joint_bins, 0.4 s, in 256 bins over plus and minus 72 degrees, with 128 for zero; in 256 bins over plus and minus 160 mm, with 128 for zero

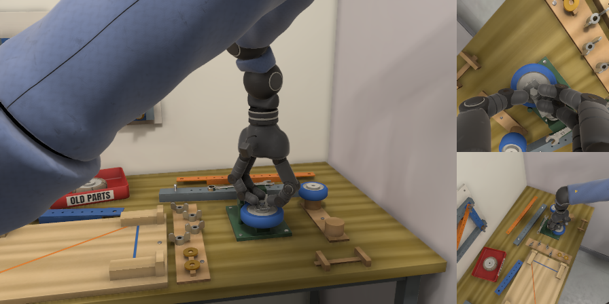R joints 14 130 -32 121 -58 24 74, 415 -716 69, 0 -2 -100, 79 61 -1, 14, tips 0 -19 158, 15 18 160, -15 17 160. Torso joints 466. Base. Camera -316 -415 434, 91 -28 -30, -30 -96 -2

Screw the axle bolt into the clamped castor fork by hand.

124 133 126 129 137 130 54 24 128 128 128 128 128 128 128 128 128 128 128 128 128
